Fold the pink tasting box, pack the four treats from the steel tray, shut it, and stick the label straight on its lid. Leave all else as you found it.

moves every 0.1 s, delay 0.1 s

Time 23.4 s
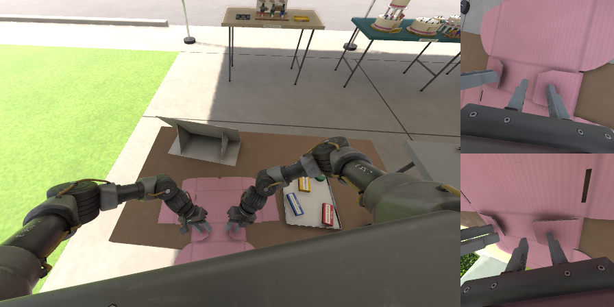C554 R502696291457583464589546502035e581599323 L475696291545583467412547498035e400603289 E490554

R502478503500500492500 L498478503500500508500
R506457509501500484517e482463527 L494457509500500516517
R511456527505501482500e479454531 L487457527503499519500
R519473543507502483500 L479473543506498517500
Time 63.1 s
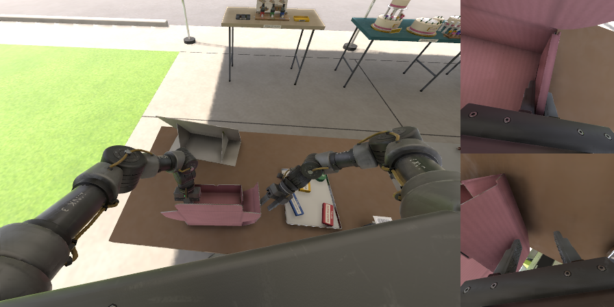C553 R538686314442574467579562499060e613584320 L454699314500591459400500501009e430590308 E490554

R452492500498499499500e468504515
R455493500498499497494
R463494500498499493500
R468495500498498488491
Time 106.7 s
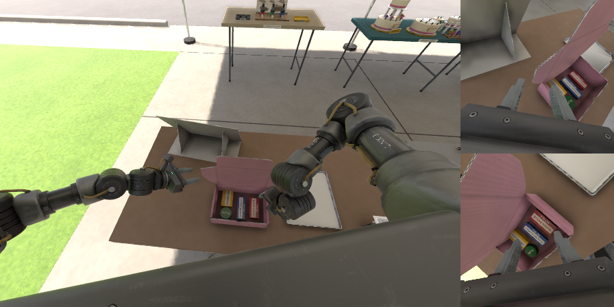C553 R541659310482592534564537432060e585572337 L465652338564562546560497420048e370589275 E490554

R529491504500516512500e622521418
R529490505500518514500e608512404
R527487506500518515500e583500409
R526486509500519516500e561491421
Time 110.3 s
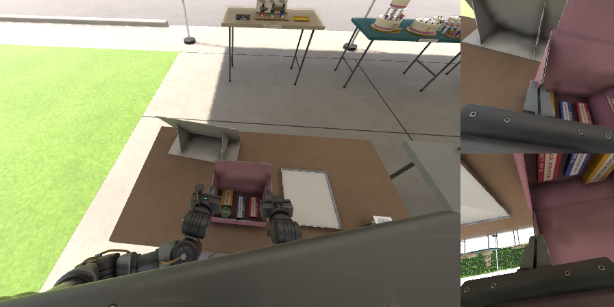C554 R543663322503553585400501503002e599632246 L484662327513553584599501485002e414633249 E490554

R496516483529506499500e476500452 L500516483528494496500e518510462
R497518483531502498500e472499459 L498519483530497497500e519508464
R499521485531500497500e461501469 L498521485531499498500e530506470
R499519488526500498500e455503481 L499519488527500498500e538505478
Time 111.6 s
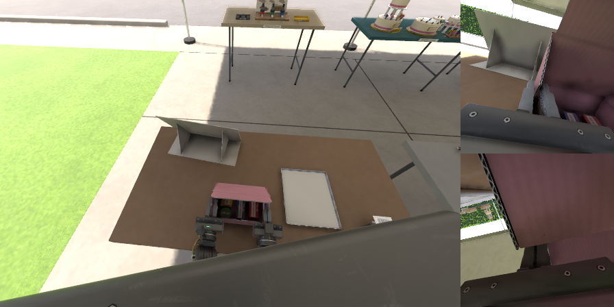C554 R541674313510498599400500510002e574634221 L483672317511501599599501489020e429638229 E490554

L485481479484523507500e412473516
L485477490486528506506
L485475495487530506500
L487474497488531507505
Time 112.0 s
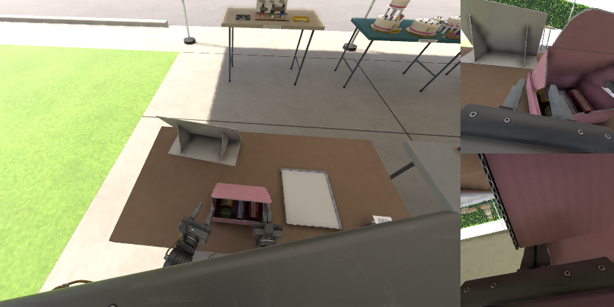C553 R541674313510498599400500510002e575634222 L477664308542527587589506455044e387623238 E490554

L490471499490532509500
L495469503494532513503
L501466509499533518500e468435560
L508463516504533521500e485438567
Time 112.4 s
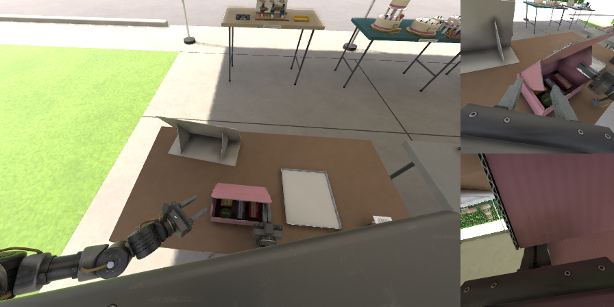C553 R542674313510498599400500510002e575634222 L474651308568544558560511421052e366598257 E490554

L513463521508532523500e500440571
L515463524511531524500e514440573
L515464525512531525500
L524470520510525521500
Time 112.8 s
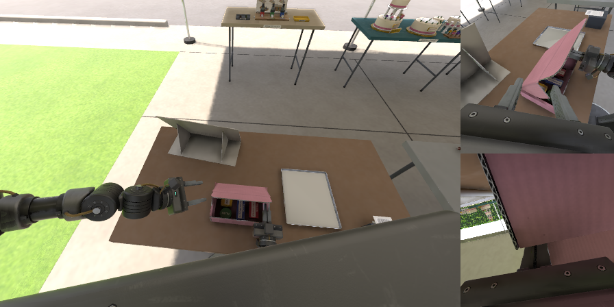C554 R541674313510498600400500510002e575634221 L478638315572559536520532407052e367581278 E490554

L544485508505514512500
L559503492500505504500
L562518479495501501500e560519534
L549526475492500501500e551522522
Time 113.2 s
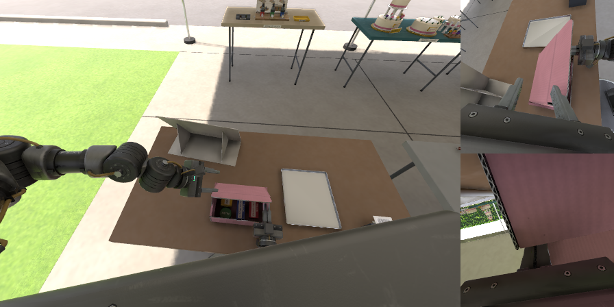C554 R541674313510498600400500510002e575634221 L494632318567570525492541409052e385570300 E490554

L526530479490499501500e530521508
L507532486490499501500
L499535495490500501500
L499535503490500501500
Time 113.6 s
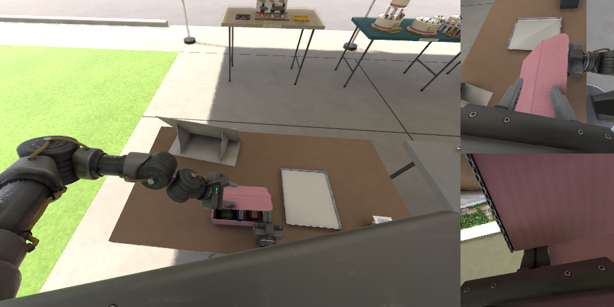C553 R542674313510497599400498510002e574634222 L506644310566574515491527404052e399580305 E490554

L500530512491500501500
L501525516493499501491
L501519517
R498499500501499499520 L500514513
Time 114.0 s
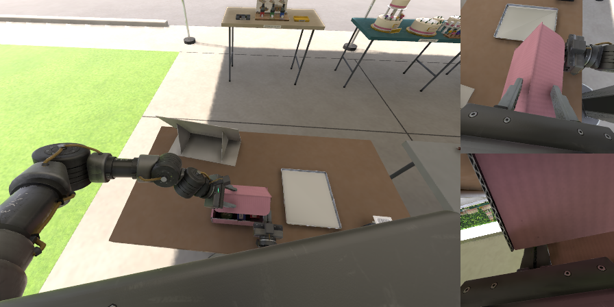C553 R542674313510498599401499510002e575634222 L507655313565576505491515402053e402583305 E490554

R497499502 L499507508
R500496494497497499523e512496492
R505492476488493496500
R515486462481488495500 L499505499504500500500
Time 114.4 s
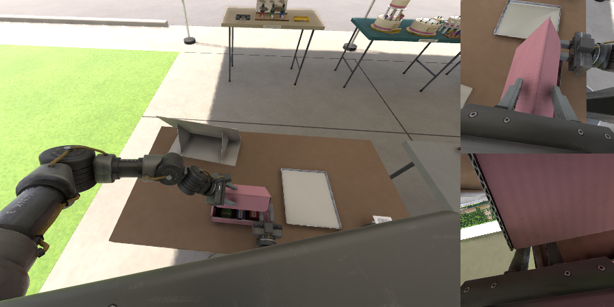C553 R542673312508501600400501508029e582632218 L507658316565576506491515402045e404584305 E490554

R526480462480484498500 L499511493511500499500
R534475467482482500500 L499519487518500498500e489527479
R537473471483482501500 L498524485523500498500
R530477477486485502500 L498528486526500498500
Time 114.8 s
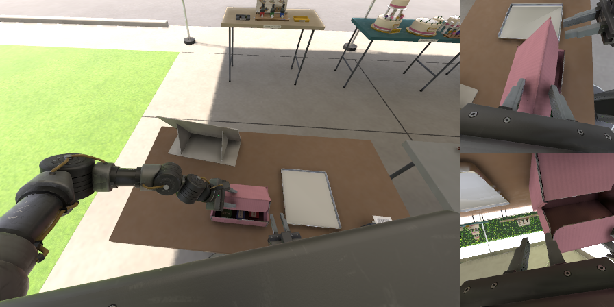C553 R552664297486528595401503484029e618614214 L507662313567572519491533406045e399594298 E490554

R516487488492492501500 L497530487527499498500
L495526488517499499521
L494517487497499500500
L496509487480500501539e502486515
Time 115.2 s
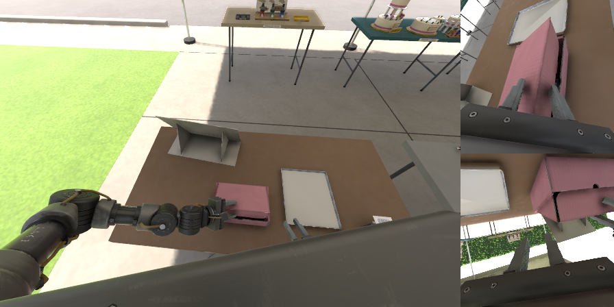C553 R558659292476538589403500474029e628607216 L507672307568563538492557419045e397607284 E490554

L497508487473500503500e506479525
L498510488476500504500e508484520
L498515492484500503500e508495509
L498517494492500501500e506502502
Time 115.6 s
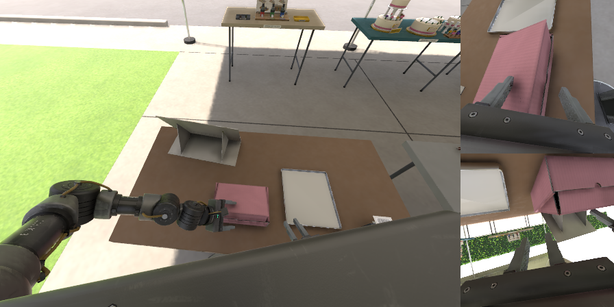C554 R558660292476538590403500474029e628607216 L506676301566573516491529405085e400602290 E490554

L498517496
L498515498
L498513500
L499510500
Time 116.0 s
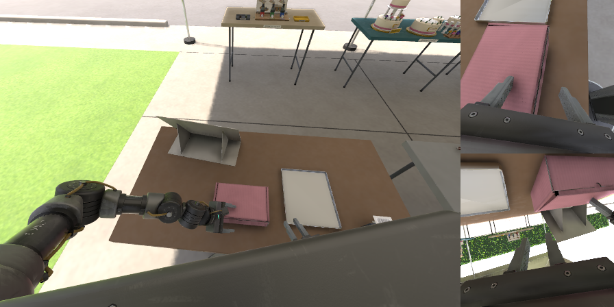C553 R558659292476538590403500474029e628607216 L506682300566574513491525404085e402604290 E490554

hold
R500500500 L499502500
hold
hold
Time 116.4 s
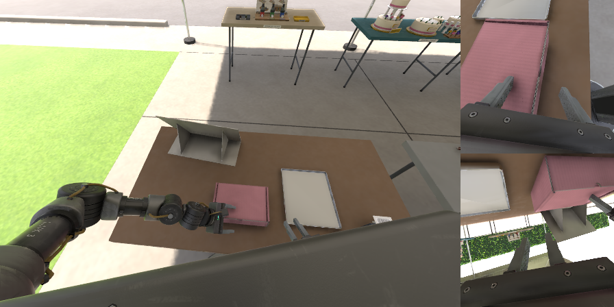C553 R558660292476538590403500474029e628607216 L506684300566574513491525404085e402605289 E490554

R523493505496508492500 L502488505499500501486
R546486509492516483500 L502474512498499501466
R556485510489519478500 L490461521496499500500
R557488509488520478500e473506469 L474461524493500501500e478460519
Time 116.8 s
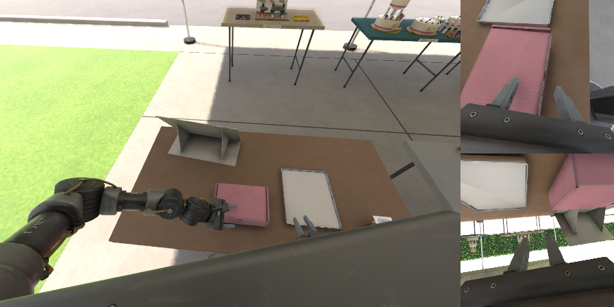C553 R570656294495546589402513487029e628606214 L506677303566574513492524403059e402602292 E490554

R557492508487520478500e456513461 L476473517e482468514
R557496506486520478500e439522462 L489489506497500500500
R558501506485519479500e425532475
R559505506484520480500e412540492
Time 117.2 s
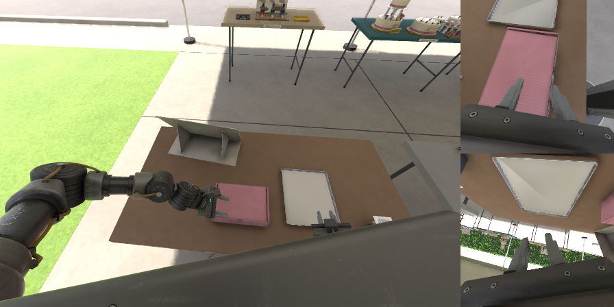C553 R596653299537558572412546509029e606614199 L499668309565575508492517402051e396591297 E490554

R559510505483519480500e406543513
R558514504482520480497e406543535
R555518503481520482500e417539554
R554522503480520483500e431532568
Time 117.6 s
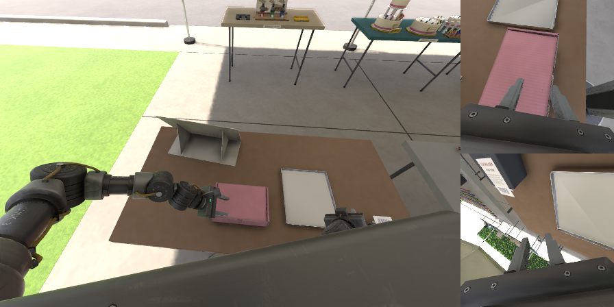C553 R620659301569557544431571516028e571630210 L499668309565575508492517402051e396591297 E490554

R554527502479520484500e450524576
R553531502479520484500e471517579
R552535503479520485500e486511583
R547535503480519487500e496505583 L501500500
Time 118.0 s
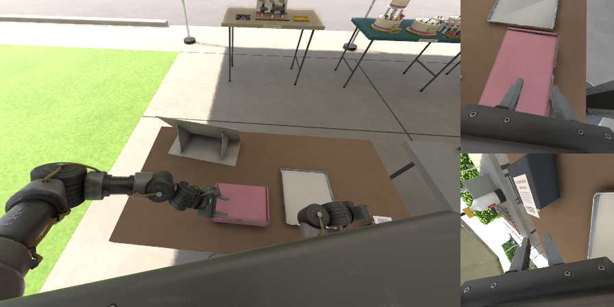C553 R639669301587549511450586511026e559637233 L499669309565575508492517402051e396591297 E490554

R528524502487512493500e499501557
R510510501e499499525
Re499499505
hold
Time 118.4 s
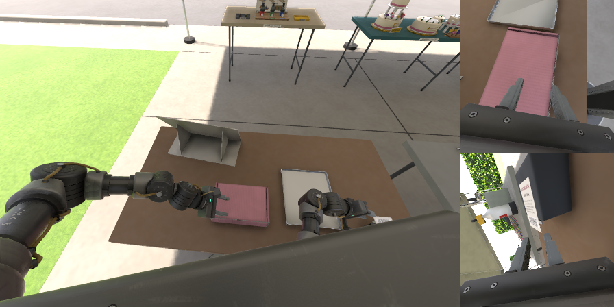C554 R649677302591541492459591503026e558638254 L499669308565575508492517402051e395591296 E490554

hold
hold
R501501502 L501501502
R501500502
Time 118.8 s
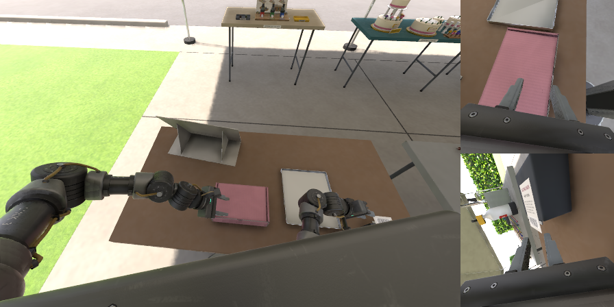C554 R649677302591541492459591504026e558638255 L499669309565575508492517402051e396591297 E490554

hold
hold
hold
hold
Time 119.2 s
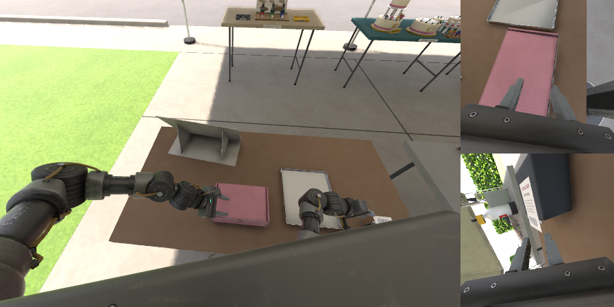C553 R650677303591541492459591504026e558638256 L499669309565575508492517402051e396591297 E490554

R505507499499499492500
R511513497499499484500
R517515496499499481500
R519512498499499484500
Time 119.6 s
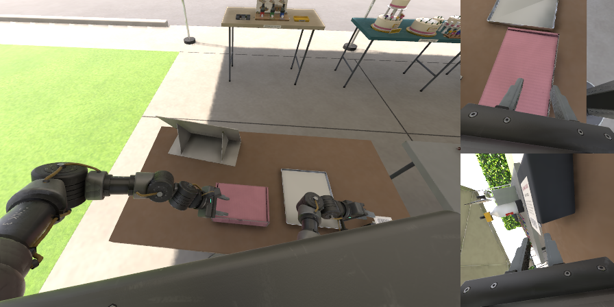C553 R653680302596528493472596502026e560638257 L499669309565575508492517402051e396591297 E490554

R521509498499500490500
R521506499
R514502499
R505500499
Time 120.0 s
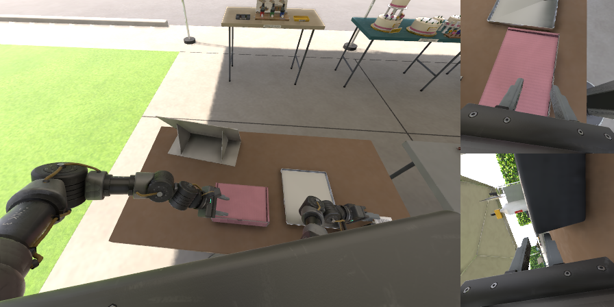C554 R661684301599515492485599501026e567637263 L499669309565575508492517402051e396591297 E490554

R500500499
R500500500500500500474
hold
R500500500
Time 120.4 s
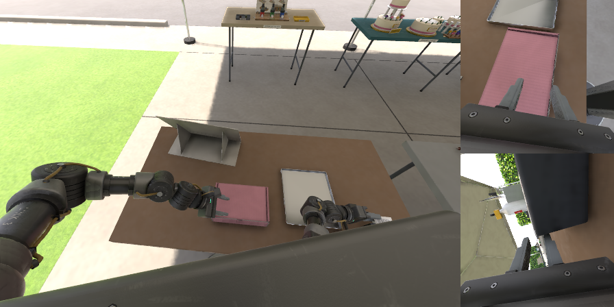C553 R662684301598516493484599501011e568637264 L499669309565575508492517402051e396591297 E490554

hold
hold
hold
hold
R499496499 L492490522495500502475
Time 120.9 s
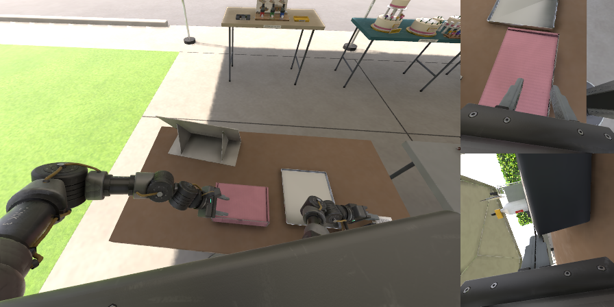C553 R662683301599515493485599501000e568637264 L499669309565575508492517402051e396591297 E490554

R499487498 L483482545491500505460
R499474496500500501500 L477491560489500506460
R499465495 L478509553489500506460
R499461497 L486511533493499504500
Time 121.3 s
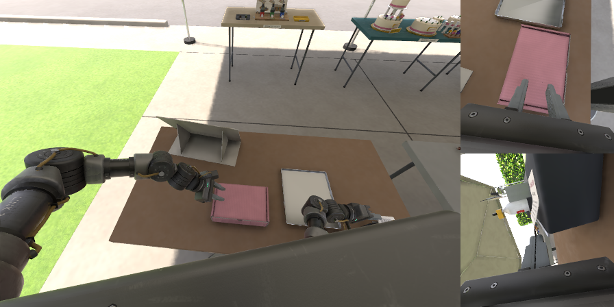C554 R661676300598516493484599501000e566638256 L492666326561580498491505401019e400582305 E490554

R497463499500498499500 L494504513497499502500
R482475504500485499500
R463486508500472499500
R450493510500465499500
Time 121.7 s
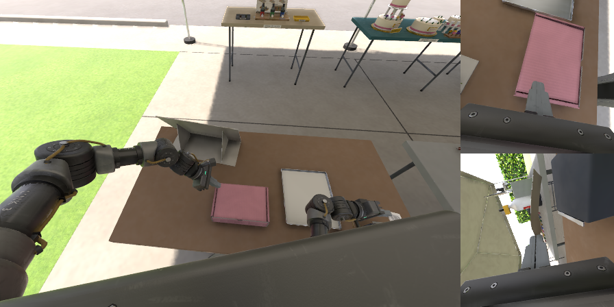C554 R656664301598517506484599499000e563638238 L490668332559581495492500400000e403581306 E490554

R447494512501463499500
R446496512501462499500
R445498512501462499500
R444499511501462499500
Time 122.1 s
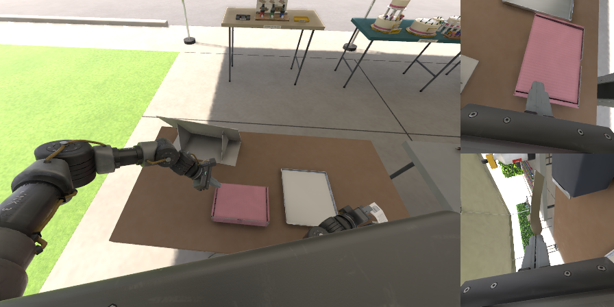C553 R638661305587515548487599493000e565632215 L490668332559581495492500400000e403581306 E490554

R443499510501462499500
R442499509501462500500
R440499508501462500500
R440501507500461500500
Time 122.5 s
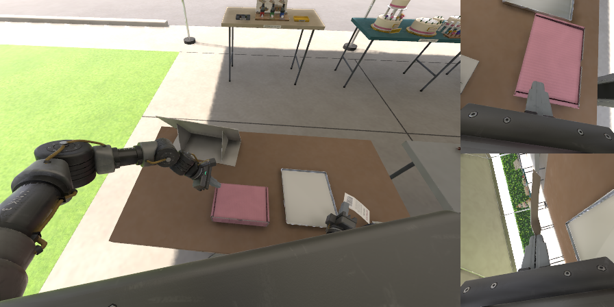C553 R612660310546514587493599488000e584619193 L490668332559581495492500400000e403581306 E490554

R440502506500461500500
R441503505501462500500
R440503503501462500500
R440503501500462500500
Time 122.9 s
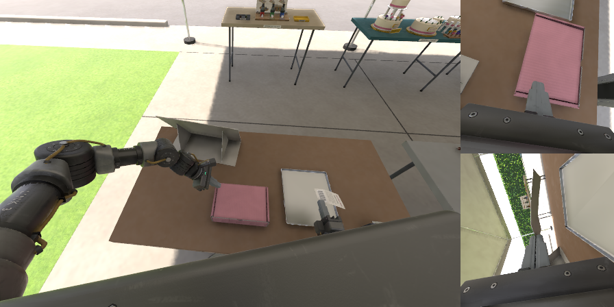C553 R591660312503513599500599487000e599613193 L490668332559581495492500400000e403581306 E490554

R441504500500462501500
R441505499500462501500
R442505499500462500500
R443506497500462500500
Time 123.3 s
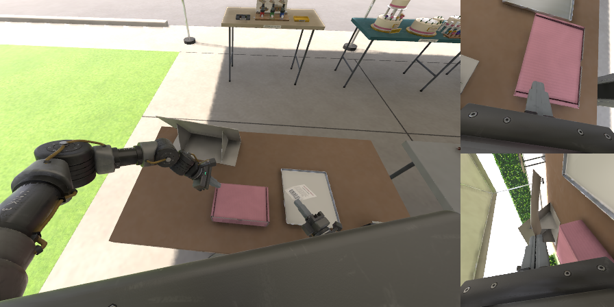C553 R566661312453512588505599489000e618610207 L490668332559581495492500400000e403581306 E490554

R444507496500461501500
R445508495500461500500
R447508495500462500500
R448509495500462500500
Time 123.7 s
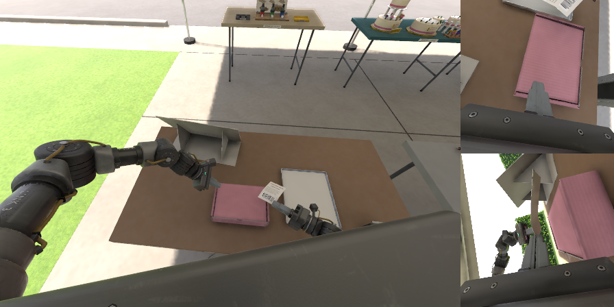C553 R543664311416511552509599494000e628613232 L490668332558581495492500400000e403581306 E490554

R453509495499465500500
R471505497499476499500
R490502499
R500501499500497499500
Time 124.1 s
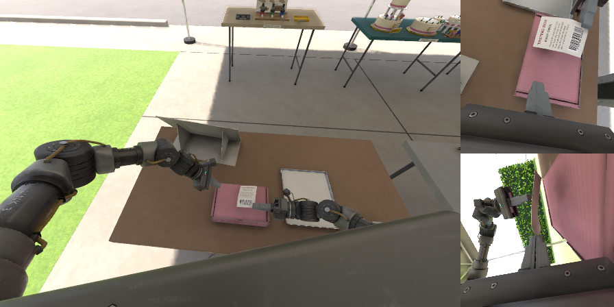C554 R524667308401511509510599499000e624617260 L490668332559581495492500400000e403581305 E490554

hold
hold
hold
hold
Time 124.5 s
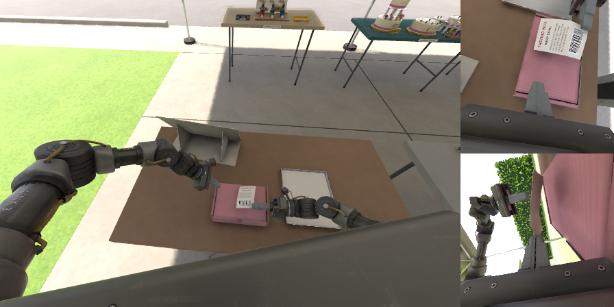C553 R524667309401511508511599499000e624617262 L490668332558581495492500400000e402581307 E490554

L499500500
L499500500
hold
hold
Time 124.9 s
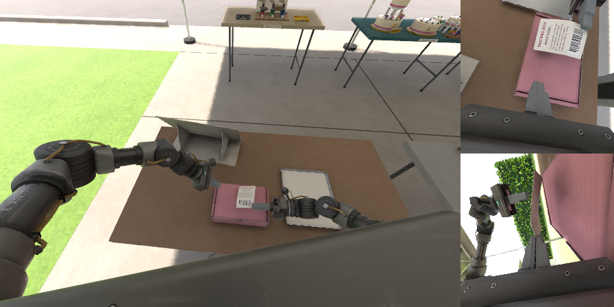C553 R524667309401511508511599499000e624617262 L490668332559581495492500400000e403581306 E490554

R499500500
hold
R499506499500498500500 L510502499e509500504
R500519499500493500500 L528504497e523504507
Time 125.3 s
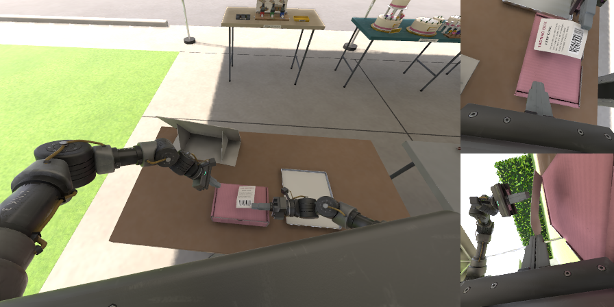C554 R524667309401511508511599499000e624617262 L489668332559581495492500400000e403581306 E490554

R500526499 L545509496500501500500e537511508
R500524499500500500500 L553515495e545516506
R500520496500504500500 L552520494e547519502
R500514495500505500500 L547522493e547519499
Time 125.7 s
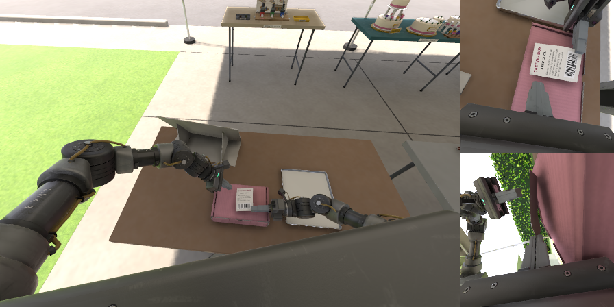C554 R524675308401511503511599499000e619619267 L505672330559581494491500400000e416585308 E490554

R499510496 L535521494
L520516497
R500500502500501499514 L507511501
R500497501 L501506501
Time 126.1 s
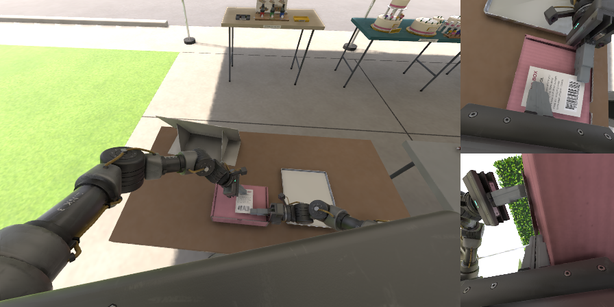C553 R524680307401510508510599499000e617621265 L520680329558581494491500400000e431591308 E490554

R499496500500500500500 L499503500
hold
R506500499
R516500499
